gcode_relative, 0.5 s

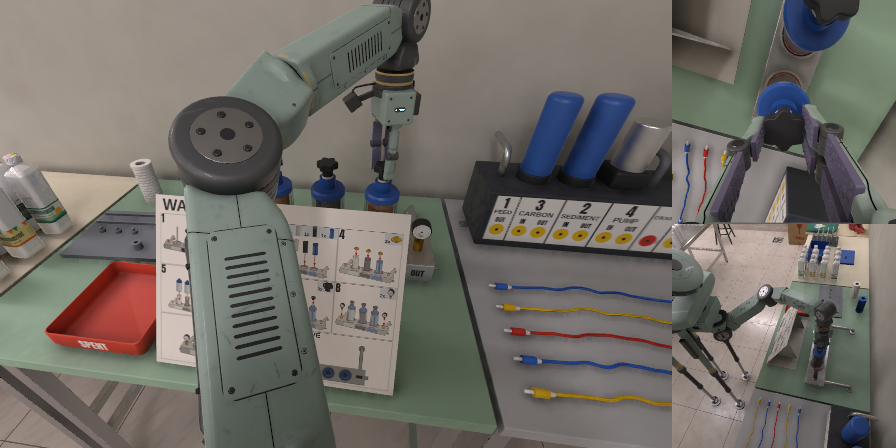R 804 -106 261, 0 0 -100, 99 17 0, 36. Base. Camera 242 -1 544, 79 -1 -61, -1 -100 0

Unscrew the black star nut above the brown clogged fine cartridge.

G91 G1 X0.4 Y-0.1 Z0.1 A0.0 B0.0 C24.5 S50.9
